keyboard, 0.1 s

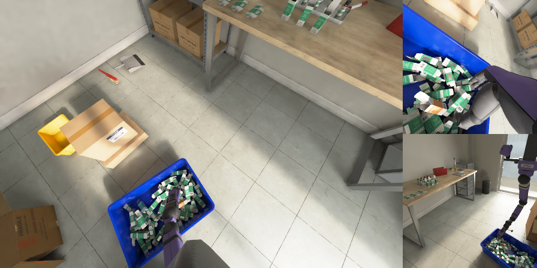R -171 1008 -72, 17 96 -21, -29 25 92, 74, tips 15 3 122, 21 92 122, 4 92 123, -12 93 119, -27 92 103. Base. Camera 1269, 0 93 36, 100 0 0

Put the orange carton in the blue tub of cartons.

> d3 r9 w3 i1 e1
